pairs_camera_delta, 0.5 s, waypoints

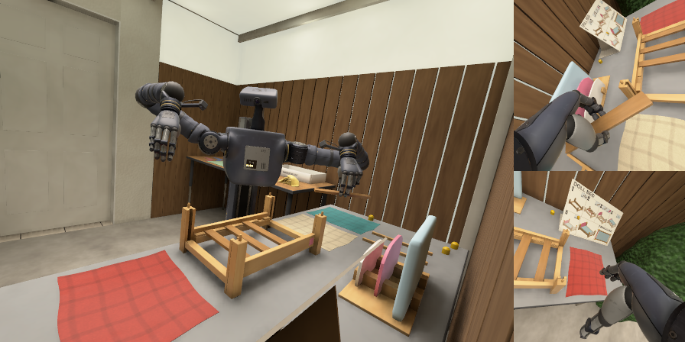R -267 -50 713, -13 98 16, 24 19 -95, 96, tips 15 -12 123, 21 106 124, 4 106 125, -13 107 122, -28 104 102. L 328 80 890, -12 98 16, 9 -15 98, 25, tips 15 -27 124, 24 -67 126, 6 -67 125, -10 -42 57, -22 -41 52. Base. Camera 390, 13 -98 -16

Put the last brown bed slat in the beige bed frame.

R: position x=+0 y=-1 z=+0 | L: position x=-174 y=-2 z=-49 rotation rx=-4.3 ry=+34.4 rz=+5.7 grip=-15 thumb thumb_x=+2 thumb_y=-15 thumb_z=-4 index index_x=-1 index_y=+8 index_z=-3 middle middle_x=+0 middle_y=+7 middle_z=-2 ring ring_x=+0 ring_y=+0 ring_z=+0 little little_x=+1 little_y=+1 little_z=+1
